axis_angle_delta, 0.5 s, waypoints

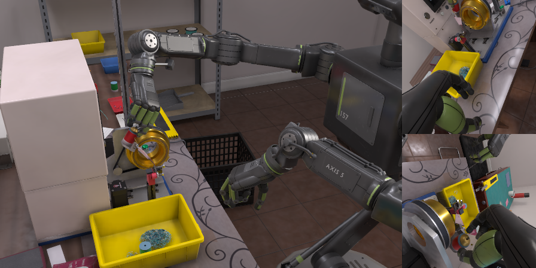R 654 -188 234, 51 0 -86, -28 94 -17, 18, tips 15 24 124, 15 70 125, 7 43 74, -10 41 66, -21 39 60. L 459 91 142, -1 0 -100, -81 58 0, 42, tips 15 -19 125, 24 -76 126, 6 -76 126, -10 -40 66, -21 -39 60. Camera 826 804 811, -29 -81 -52, -94 34 0

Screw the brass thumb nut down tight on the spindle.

right position: -0.2 -0.1 0.0; rotation: -0.36 0.07 -0.93 0.2; gripper: 0.5; thumb: 0.0 0.9 0.0; index: 0.0 -0.8 0.0; middle: 0.0 0.1 0.0; ring: 0.0 0.0 0.0; little: 0.0 0.0 0.0
left position: 0.0 0.0 0.0; rotation: -0.15 -0.86 -0.49 0.3; gripper: 4.2; thumb: 0.0 0.0 0.0; index: 0.0 0.0 0.0; middle: 0.0 -0.1 0.0; ring: 0.0 0.0 -0.1; little: 0.0 0.0 0.0
